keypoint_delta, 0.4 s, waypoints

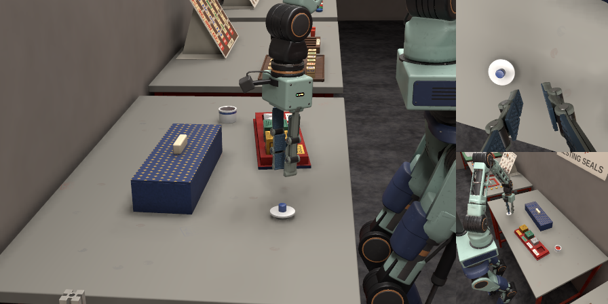R 99 524 1323, -3 100 -1, -45 0 89, 32. Base. Camera 614, -1 35 94, 100 3 0

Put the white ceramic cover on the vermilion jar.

R495520440509501503502501498 B500500500
